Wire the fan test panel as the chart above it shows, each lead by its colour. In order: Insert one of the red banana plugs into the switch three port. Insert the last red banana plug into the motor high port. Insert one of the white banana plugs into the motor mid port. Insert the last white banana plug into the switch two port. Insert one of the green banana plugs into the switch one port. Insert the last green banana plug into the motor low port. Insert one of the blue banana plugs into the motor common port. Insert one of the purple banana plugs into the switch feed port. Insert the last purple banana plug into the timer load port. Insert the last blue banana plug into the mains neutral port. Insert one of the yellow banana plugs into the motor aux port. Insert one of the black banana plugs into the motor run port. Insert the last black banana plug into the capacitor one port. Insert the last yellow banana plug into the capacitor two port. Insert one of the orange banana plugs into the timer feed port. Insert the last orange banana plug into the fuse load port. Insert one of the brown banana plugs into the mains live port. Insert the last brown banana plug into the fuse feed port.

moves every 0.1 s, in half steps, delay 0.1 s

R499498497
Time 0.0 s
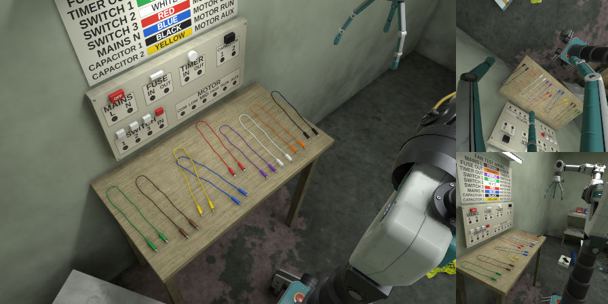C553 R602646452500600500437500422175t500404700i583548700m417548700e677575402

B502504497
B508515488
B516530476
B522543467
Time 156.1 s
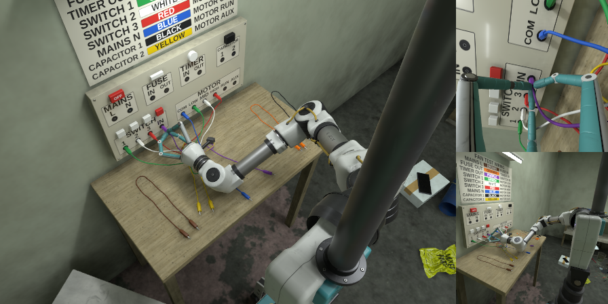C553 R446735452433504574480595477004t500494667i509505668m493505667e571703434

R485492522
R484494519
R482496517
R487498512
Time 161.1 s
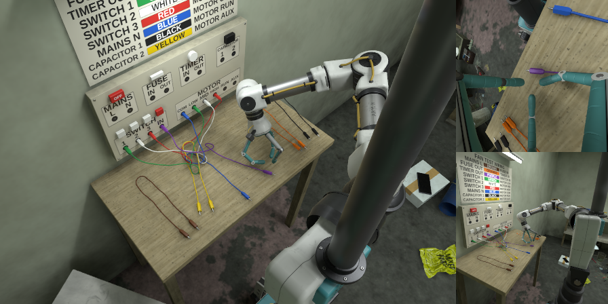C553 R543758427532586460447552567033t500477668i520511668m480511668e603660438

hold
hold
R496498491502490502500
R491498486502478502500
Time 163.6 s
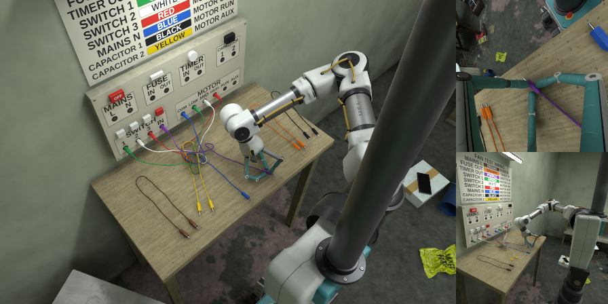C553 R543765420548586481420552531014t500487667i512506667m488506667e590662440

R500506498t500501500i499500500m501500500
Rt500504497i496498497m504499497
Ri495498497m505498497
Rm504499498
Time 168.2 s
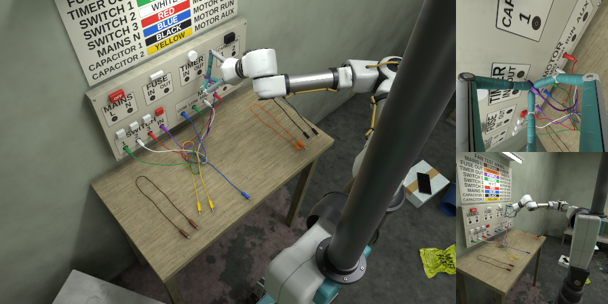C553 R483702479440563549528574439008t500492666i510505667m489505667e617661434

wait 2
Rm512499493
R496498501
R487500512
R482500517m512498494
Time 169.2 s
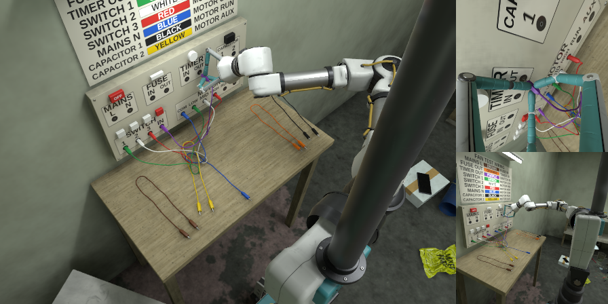C553 R480703482440563549528574439008t500492666i510505667m489506667e614661435

R498498500
R500498500502500500500
R500496500505500503500
R500494500513504509500
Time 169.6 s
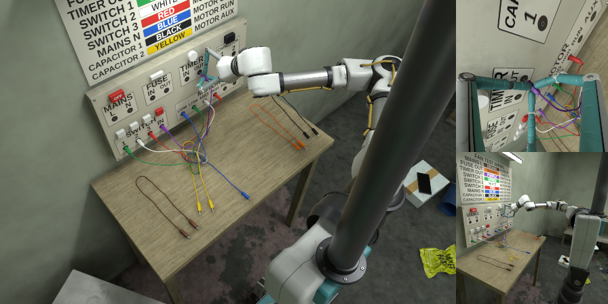C553 R479703483440563549528574439008t500493666i511505667m489506667e614661436

R500492500523506519500
R500494498530510524500
R501494496535510530500t500503497i490495495m509495495
R499494496529508526500
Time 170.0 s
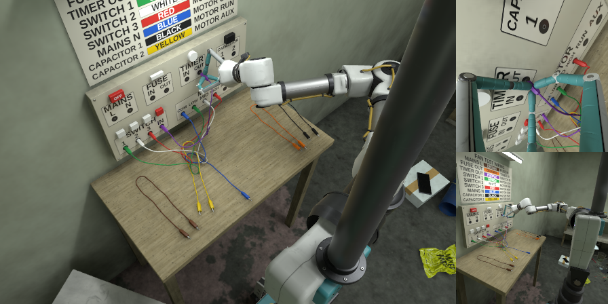C553 R479701484436549559517584449008t500494665i511505667m489506667e616667435

R499496494521504519500
hold
hold
Rm510497495
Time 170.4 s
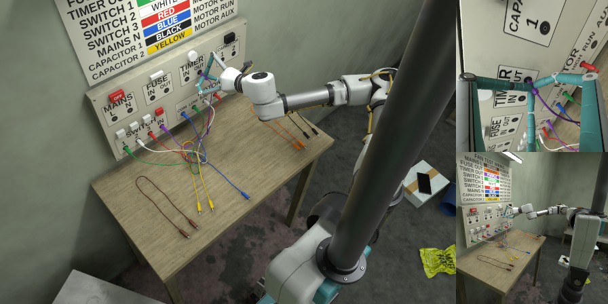C553 R479700484434538564509589456006t500495664i511504666m489505666e618671434

Ri490497495
hold
hold
R498494500t500502499i489496494m512496494
R495492503t500503498i487496493m514495493
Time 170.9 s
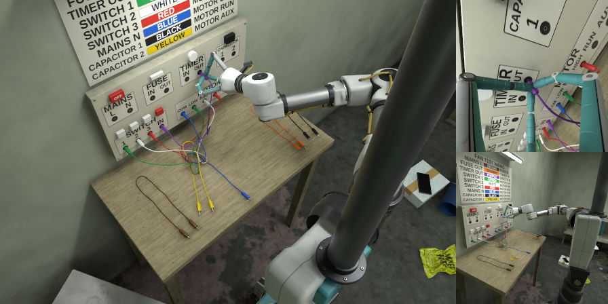C553 R479700484434538564509590456006t500495664i511504666m489505666e618671434

R493490507i487495492
R492492509t500503498i486495492
R492494511
R492494509m514495492
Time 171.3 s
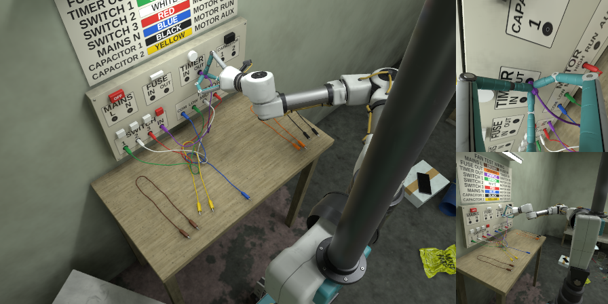C553 R478700485434538564509590456006t500495663i511504666m489505666e617671435

R492496509
R491496506t500502499
Rm514495493
Ri486495493
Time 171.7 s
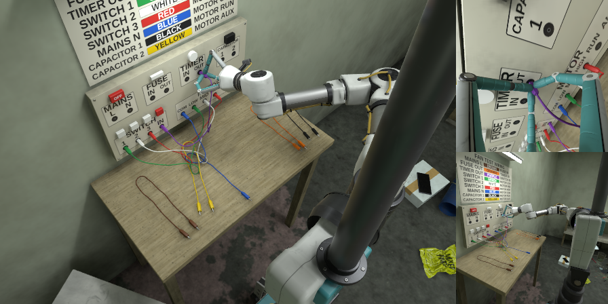C553 R478700486434538564509590456006t500496662i511504666m489505666e617671435

R493498505
Rt500501500i486495492
Rm514495493
hold
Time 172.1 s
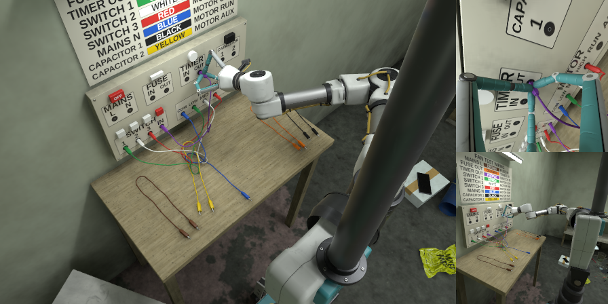C553 R478700486434538564509590457005t500496662i511504666m489505666e616671435

Rt500501501i485495492
hold
Ri489497494m511496495
R498496498t500500499i496499498m504499499
R501496494502500500500i501500500m500500501
R508498489511502508500t500498500i501500500m499500500
R513500484519506516500t500497501i502501500m498501500
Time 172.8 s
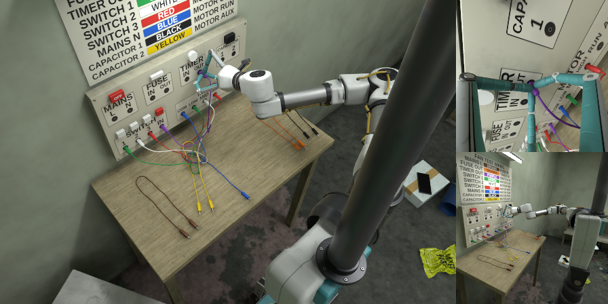C553 R478699486434537565509590457007t500496662i512504667m488506667e616671435

R517502479528506524500t500497500m498501499
R517502475531508527500t500497500i502501500m498502499
R515502477533506529500
R510500480533506529500t500496502i501501500e501540494
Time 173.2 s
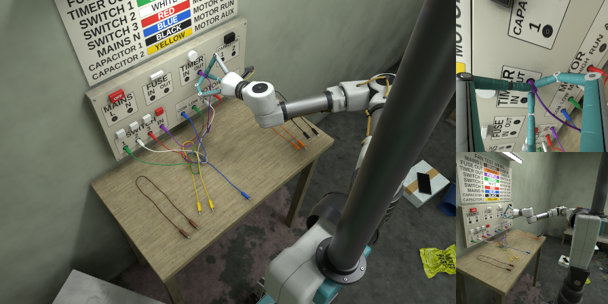C553 R480699485433523570499595467012t500493662i513505667m486507666e618676434

R505498487524504521500t500495503i500502500m501500501
Rt500494504
R499496494t500496503i500502501
Rm500501501
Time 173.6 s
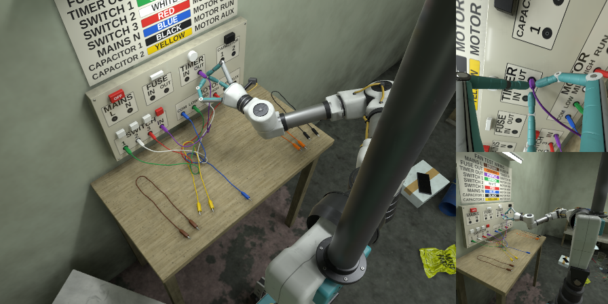C553 R481698483433504574486597481017t500486666i514507667m486507667e618682433

Rt500499501
hold
R499498496t500502501i498498500m502499501
R499500496t500505500i496497500m504498500
R497502495t500505500i496497500m504497500
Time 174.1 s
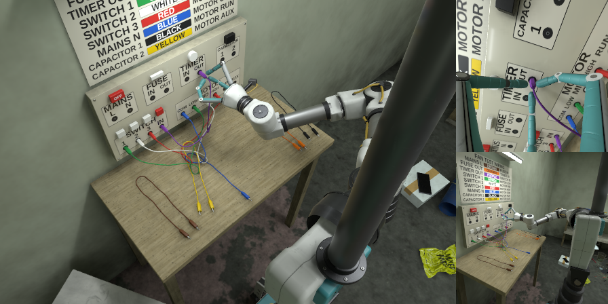C553 R481698483433504574485597482016t500486668i513507668m487508668e618682433

Rt500505500i495498500m505497500
Rt500505500i495498500m504497500
R498496498t500505500i495498500m505498500
R498496500t500505500i496497500m505498500
